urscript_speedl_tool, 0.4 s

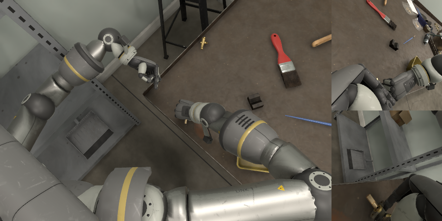R -77 850 260, 5 94 33, -98 -1 18, 3, tips 14 27 104, 13 47 105, 5 38 52, -8 36 47, -18 35 43. L -163 712 312, 27 20 -94, -74 -58 -34, 0, tips 18 -37 67, 14 -40 105, 5 -37 63, -8 -34 56, -19 -33 50. Camera 875, -17 94 30, 98 18 0

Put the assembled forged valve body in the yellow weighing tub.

speedl(in_tool([-0.021, -0.014, -0.016, -0.04, 0.47, 0.11]), a=5) # right
rq_move(255) # right
set_thumb([0.000, 0.000, 0.000]) # right
set_index([0.000, 0.000, 0.000]) # right
set_middle([0.000, 0.000, 0.000]) # right
set_ring([0.000, 0.000, 0.000]) # right
set_little([0.000, 0.000, 0.000]) # right
speedl(in_tool([0.006, -0.006, 0.003, 0.12, -0.33, 0.43]), a=5) # left
rq_move(255) # left
set_thumb([0.000, 0.000, 0.000]) # left
set_index([0.000, 0.000, 0.000]) # left
set_middle([0.000, 0.000, 0.000]) # left
set_ring([0.000, 0.000, 0.000]) # left
set_little([0.000, 0.000, 0.000]) # left
